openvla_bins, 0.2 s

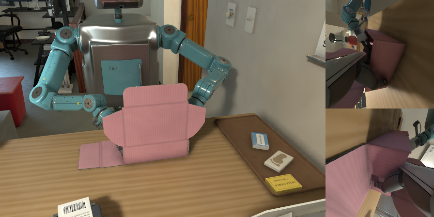R -139 157 905, 10 89 -44, 99 -3 17, 0, tips 18 46 123, 23 58 124, 5 56 124. L 73 127 959, 8 99 -12, 98 -5 19, 27, tips 15 -29 124, 21 -73 125, 4 -69 125. Base. Camera 593, 1 -88 -47

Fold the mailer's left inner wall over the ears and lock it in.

128 128 128 128 128 128 0 128 128 128 128 128 128 128 128 128 129 128 125 119 130 127 42 129 121 125 128 134 127 128 131 127 128 128 128
